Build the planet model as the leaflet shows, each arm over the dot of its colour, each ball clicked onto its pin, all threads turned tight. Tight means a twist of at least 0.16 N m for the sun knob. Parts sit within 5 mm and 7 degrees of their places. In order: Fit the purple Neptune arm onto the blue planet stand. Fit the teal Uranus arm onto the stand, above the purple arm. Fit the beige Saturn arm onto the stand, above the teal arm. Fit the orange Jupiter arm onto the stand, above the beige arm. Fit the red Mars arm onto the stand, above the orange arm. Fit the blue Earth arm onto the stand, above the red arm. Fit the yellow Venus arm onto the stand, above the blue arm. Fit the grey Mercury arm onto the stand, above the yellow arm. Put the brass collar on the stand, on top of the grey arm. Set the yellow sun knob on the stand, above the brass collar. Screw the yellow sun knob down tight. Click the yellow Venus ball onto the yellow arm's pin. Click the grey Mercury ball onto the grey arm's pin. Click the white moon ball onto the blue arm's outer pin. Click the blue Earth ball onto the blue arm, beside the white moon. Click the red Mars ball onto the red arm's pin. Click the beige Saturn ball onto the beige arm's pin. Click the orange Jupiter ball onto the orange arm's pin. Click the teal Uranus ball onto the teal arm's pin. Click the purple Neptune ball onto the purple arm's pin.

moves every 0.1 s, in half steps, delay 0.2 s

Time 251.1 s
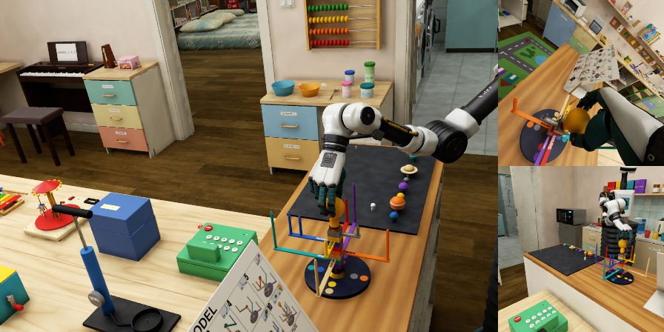C527 R535669500500600500442500419046t513515624i524576626m506577625r490540563l479539557e616651537

R504498499502610498500t503506499i500497499m500494498r500500497l500500498
R506498499502610498500t503504500m500494499
R507498497502612498500t502503500i499498500m500495499r500501499l500501499
R507498497502610498500i499496500r500502500
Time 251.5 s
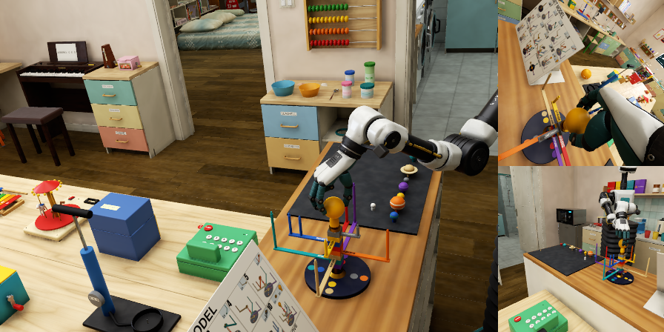C527 R534669500500600499401500483047t514515624i524577625m506578625r490540560l479539554e625657526

R507498497504610499500m500494499
R505498497504604499500t500504500m500493499
R507498497502590500500
R507498497502568500500
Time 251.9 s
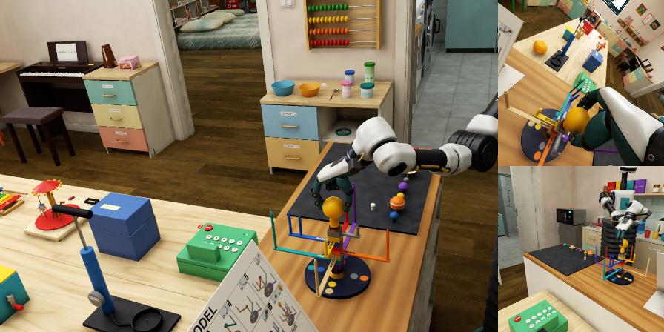C527 R534669500500600499417500556048t515515624i524578626m506578626r490542559l479540554e626649516

R507498497502540498500
Rm500494499
hold
hold
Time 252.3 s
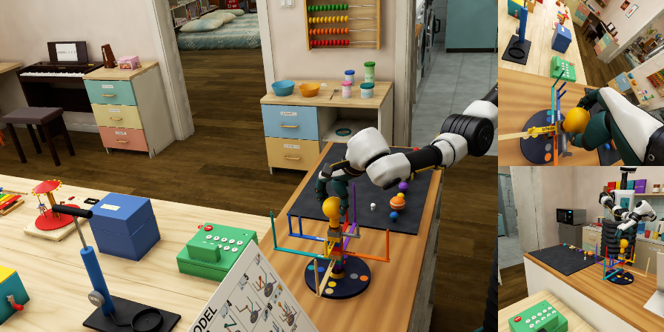C527 R534669500499600500447499585048t515514625i524577626m506578626r490542559l479540554e620636513

R504496499500500500500l500500501
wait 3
R504496499500500500500
hold
hold
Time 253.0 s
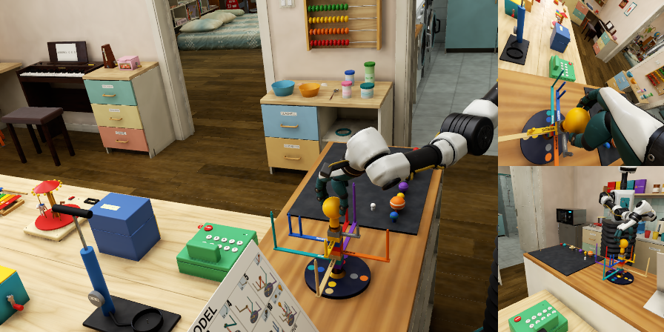C527 R534668500499600500447499585048t515514625i524577626m506577626r490542559l479540554e620635513

Rt499504500
Ri500497499m500495499
R505498497500498500500t500502500i500499500m500498500
R507498495500494498500t501500500i500501500m500501500
R507498495500484498500t500497500i500503500m500503500
R507498497500470498500t500495500i500504500m500504500
R505498497500448500500t500496500i500503500m500504500
R504498499500426500500i500502500
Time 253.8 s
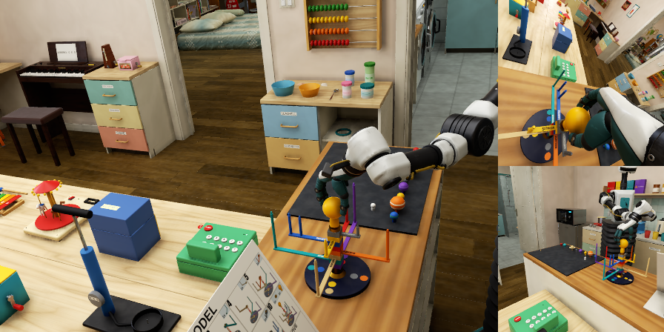C527 R535669500500600500443500582051t515513625i524580626m506580626r490542559l479540554e621636513

R504498501500410500500
R504496503500400500500i500501500m500501500
R502496500500392502500r500499503l500500502
R502496500500390502500r500498503
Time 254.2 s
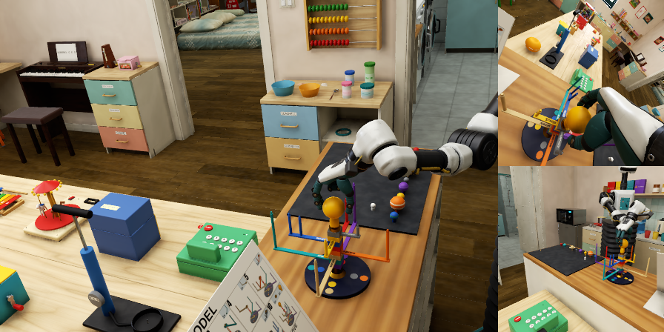C527 R535669499501600500408501539058t515510625i524583626m506584626r490542559l479540554e627652518

R502496500500388502500r500498503
R502496500500388500500r500499503l500500502
R502496498500388500500
R502496498500390500500l500500502
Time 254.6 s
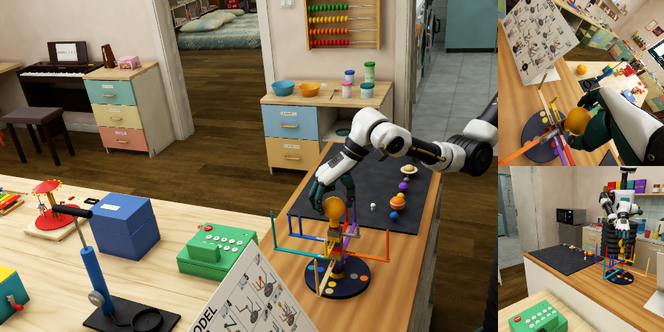C527 R535669500500600500407500464059t515509625i524584626m506584626r491540563l478540556e624657529

R504496499500390500500r500500502
R504496501498394500500
R504494501498402498500t500501500l501499501
R504494501498420498500
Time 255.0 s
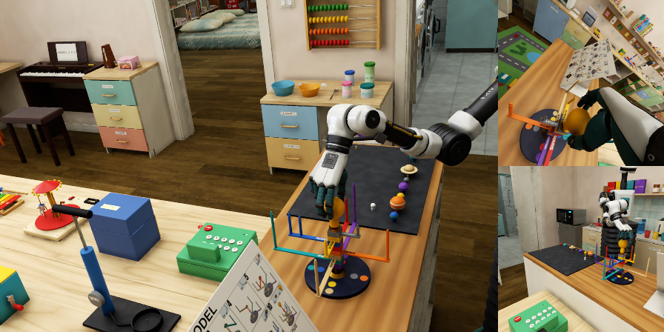C527 R535669499499600501450500414059t515509625i524584626m506584626r490540565l478540558e616651537

R504494501500436500500
R504496501500458500500
R504496499500480500500
hold
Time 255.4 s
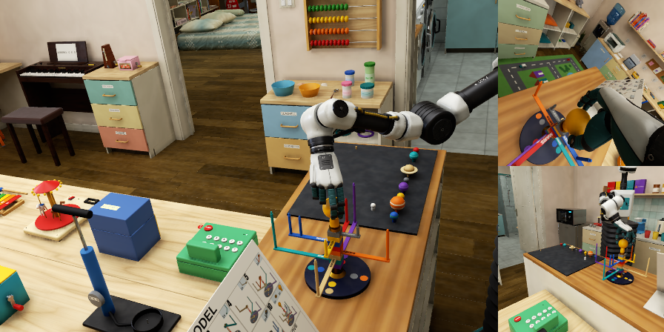C527 R535669500500600500510500401059t515510625i524584626m506584626r491540566l479539559e605631537

hold
Ri500499500m500498500
R504496501500502500500t500503500i500495500m500494500
R504496501500506500500
R504496499500520500500t500503500i500495500m500495500
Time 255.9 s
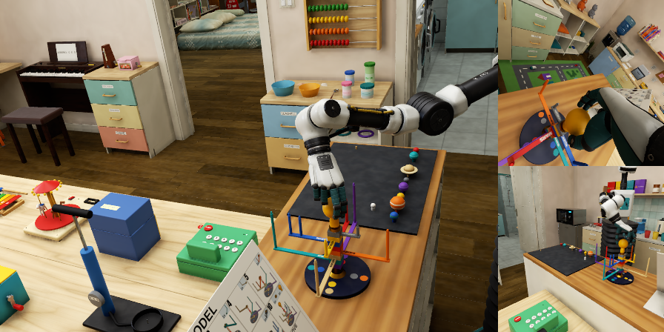C527 R535669500500600500515500401058t515510625i524583626m506583626r491540566l479539559e605629537

R504496499500534500500t500504500
R506498499500554500500t500499500i500499500m500499499
R504496499500570500500t501507499i499497499m500495498r500501499l500500499
R506498499500580500500t502515498i499493499m500491498r500500497l500500497
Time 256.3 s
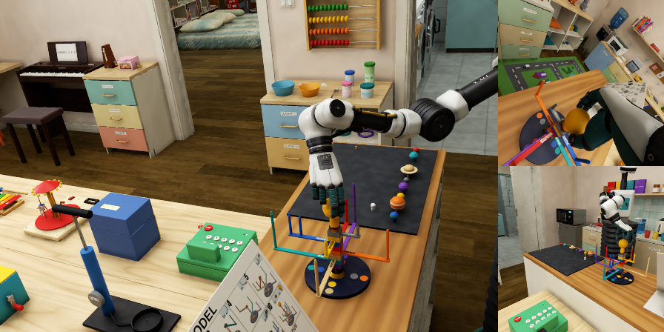C527 R535669500500600500502500400050t514512625i524578626m506578626r491540566l479539559e607636538

R504496499500594500500t503520497i499491499m500490498
R502498498500604500500t502516498i499493499m500491498r500500497l501500497
R502498498500610500500t502513498r500500497l501501498
R504496499502612500500t502509499i500495499m500493499l501501498
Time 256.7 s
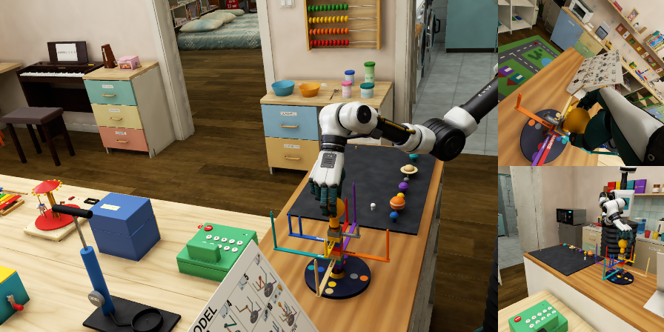C527 R535669500500600500449500414046t514515624i524576625m506577625r491540564l479539557e616652537

R504498499502612498500t501506499i500496499m500494499r499500497l500500498
R504498499502612498500t501503500i500497500m500495499r499500497l500500498
R506498499502610498500t501502500r499501498
R506498499502610498500i499497500m500495499r500502500l500501500
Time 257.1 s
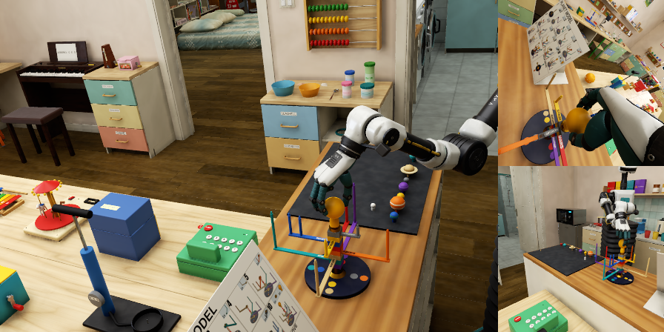C527 R535669500500600499403500474047t515515624i524577625m506578626r491540561l479540554e626657526

R506498499502608498500l500500501
R507498497502604498500r500501501l500500502
R507498497502588498500i500495499
R506498499502568498500t499504499
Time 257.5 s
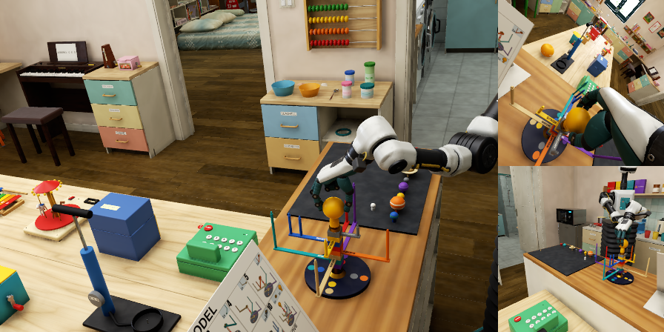C527 R534669500500600499412500548048t516515624i524578625m507578626r490541560l479540554e626649516

R508496499502540498500m500493499l500500499
Ri499496500r500500499
Rt499505500
R509496498500500498500m499495499
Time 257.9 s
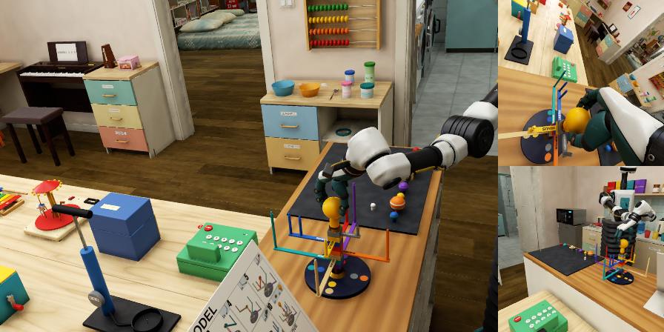C527 R534669500499600500445499584048t515514624i525577625m507578625r490541560l478540555e620636513

Rt499504500
R504496499500500500500t499503500i499497500
Rr500500501l501500501
hold
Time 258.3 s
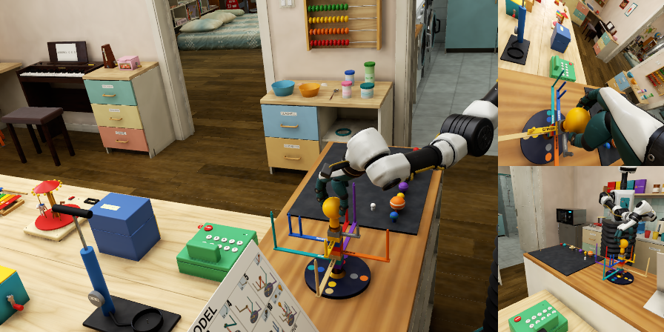C527 R534669500499600500447499585048t515514624i524577626m506578626r490541559l478540554e620635513

hold
hold
R504496499500500500500
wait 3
R507498497500496498500t500502500i500498500m500497500
R509498498501492496500t500501500i500499500m500499500
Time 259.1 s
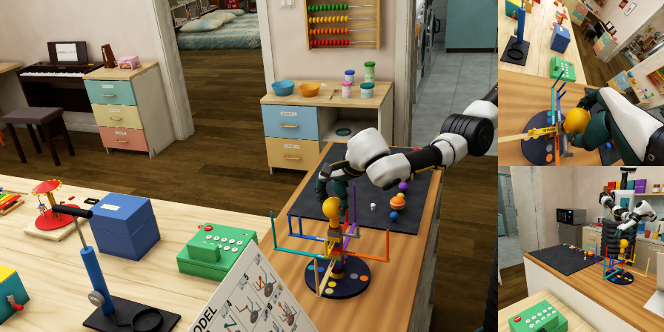C527 R534669500498600500447499585048t515514625i524577626m506577626r490541560l479540555e620636513

R509498498501480496500t500498500i500502500m500502500
R507498497501466496500t499496500i500503500m500503500
R507498497500440498500t499494500i500507500m500506500r500500501
R504498499500420500500t500497500r500500502l500500502
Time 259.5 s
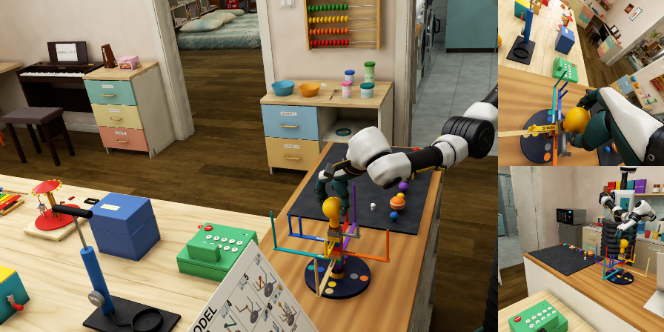C527 R534669500500600500439500580051t515513625i524579626m506579626r490541560l479540555e621637513

R504498501500404500500i500504499m500504499
R502496500500396502500t500501500i500500499m500501499r500500502
R502496500500390502500m500499500r500500502l500500502
R502496500500390502500m500499500r500500502
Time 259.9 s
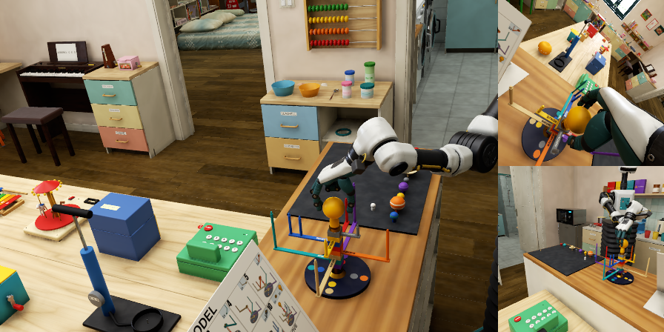C527 R535669499501600500406501534061t515509625i524585625m506585625r490541562l479540556e626650517

R502496500500390500500r500500502l500500502
R502496500500390500500
R502496500500388500500r500499501l500499501
R504496499500388500500r500499501
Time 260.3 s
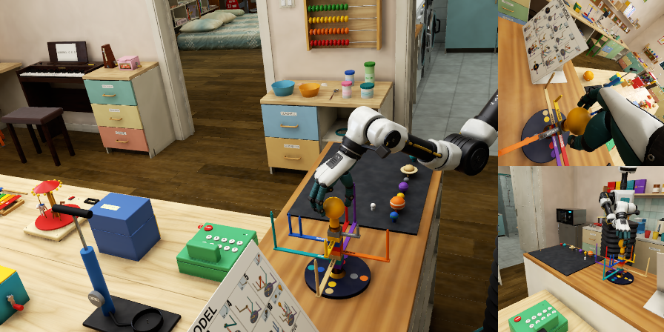C527 R535669500500600500409500459059t515510625i524584625m506584625r490541565l478540559e625657527

R504496499500390500500
R504496499498394498500
R504494501498406498500
R504494501498424498500
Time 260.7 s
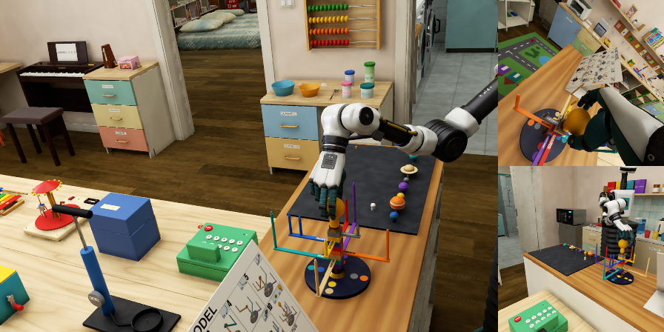C527 R535669499499600501471500404059t515510625i524584625m506584625r490540566l478539559e612646538

R504494501498442500500
R504496501500466500500
R504496501500486500500
hold
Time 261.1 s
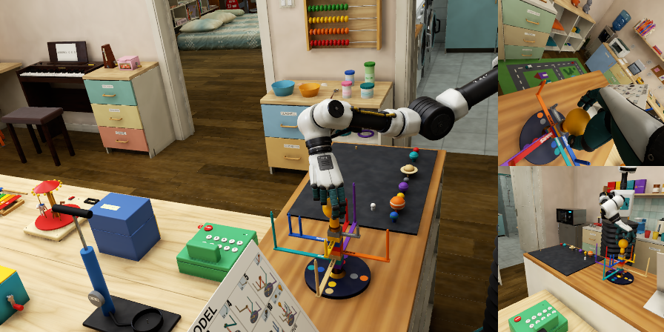C527 R535669499500600499512499401059t515510625i524584625m506584625r490540566l478539559e606633538

hold
hold
R504496499500502500500t500504500i500494500m500495500
R504496499500506500500
R504496499500520500500t500504500i500494500m500495500
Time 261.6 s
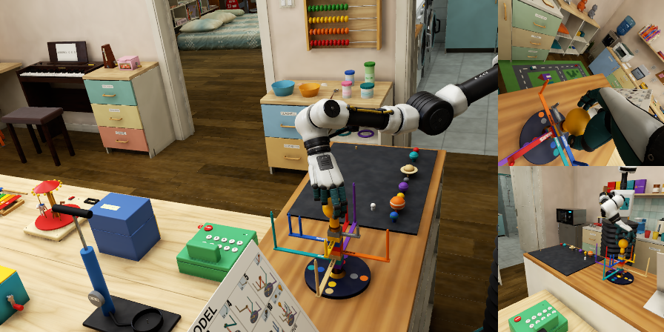C527 R535669500500600500515500401059t515510625i524584625m506584625r490540566l478539559e605629537

R504496499500534500500t500501500i500500501m501500500
R506498499500554500500t501508499i499498500m500498499r500500499l501500499
R506496499500570500500t502516498i499494499m500494498r500500497l501500497
R507498497500582500500t502521497i499490499m500491498
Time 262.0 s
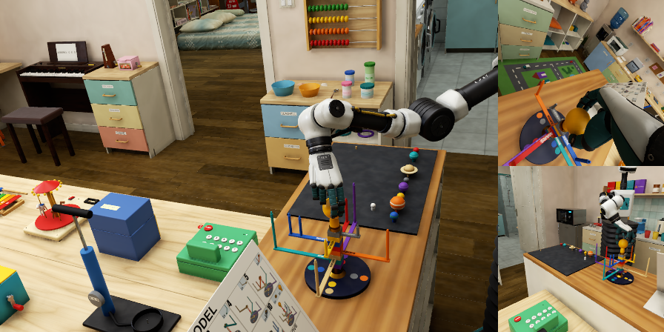C527 R534669500500600500502500400051t514512625i524578625m506579625r490540566l478539559e607636538

R505496497500592500500t502513498i499494499m500494499r500500497l501500497
R503496496502604500500t502514498i499492499m500492499r500500497l501501498
R503496496502612500500t502511498i499494499m500494499l501501498
R504496499502612500500t502509499r500500497l500500498
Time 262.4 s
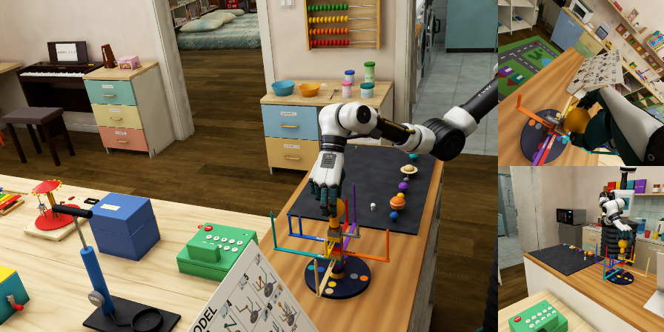C527 R535669500500600499450500413046t514516624i524577625m506578625r490540563l479539556e616651538

R504496499502612500500t502507500i500496500m500496500l500500498
R504498499502612500500t502505500r500501497l500500498
R504496499502612500500i500496500l500501499
R504498499502610498500t502503500m500496500r499502499
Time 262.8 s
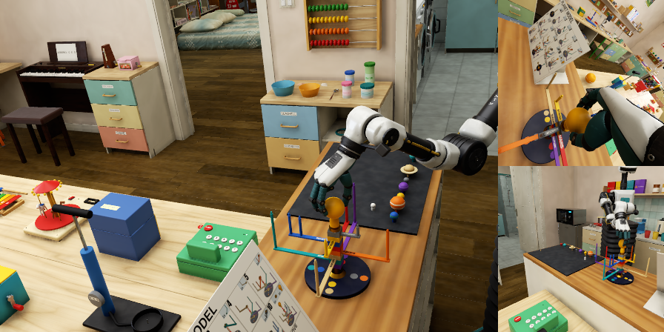C527 R535669500500600499401500483047t514516624i524578625m506579625r491540559l479540553e627656523

R504498499502608498500t501502500i499496500r499501501l500501501
R505498497502604498500i499497500r500500502l500500502
R504498499502590498500t500502499m500497499r500500503
R506498499502570498500l500499502
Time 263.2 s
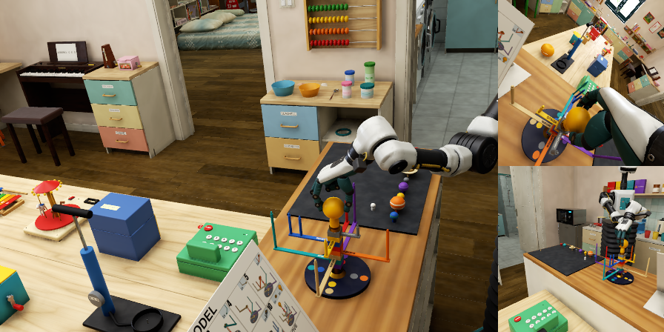C527 R534669500500600499412500548048t515516625i524578626m507579626r490542558l479541553e626649516

R506498499502540498500r500500502
Rt500504500i499495499m500496499
R506496499t500506500i499494499m500495499r500500499l501500499
Rt500507500m499494499r500500497l501501498
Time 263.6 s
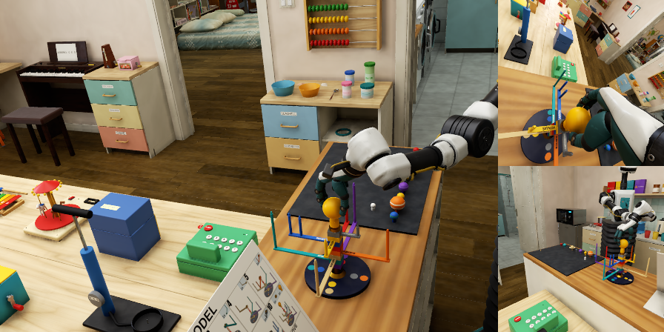C527 R534669500499600500446499584048t515515624i524578626m507579625r490541561l478540555e620636513

R504496499500500500500
Rr500501497l500501498
Rm500495499l500501498
hold
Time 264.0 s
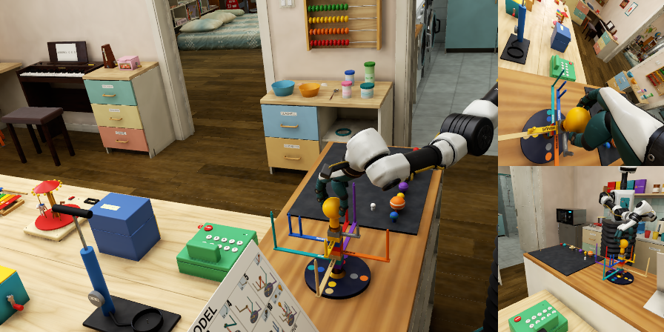C527 R534669500499600500447499585047t515515624i524578625m506578625r490541559l479541553e620635513

hold
R506496499500496498500t500504500i500497500m500497500
R507496497500492498500t500501500i500499500m500499500
R507498497500480498500t500498500i500502500m500502500l500500501
R507498497500464498500t499496500i500504500m500504500
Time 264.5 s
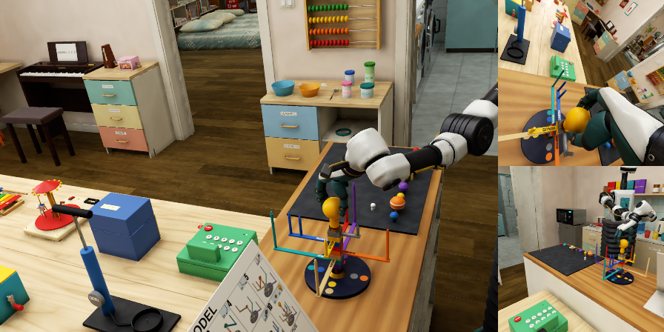C527 R534669500499600500447500585047t515515625i524578626m506578625r490542557l479542552e620635513

R506498499500440498500t499495500i500504500m500504500
R504496499502420500500m500503500
R502496500502406502500m500502500
R502496500500396502500
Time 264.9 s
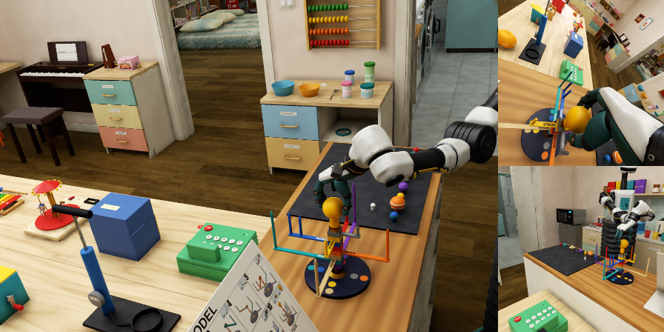C527 R535669499501600500423501564056t515511625i524583626m506583625r490542557l478542553e625647515

R502498500500390500500i500501500m500499500r500499502l500499501
R502496500500388500500m500499500r500498503l501498503
R502496500500388500500r500498506l500500503
R502496500500388500500l501499505
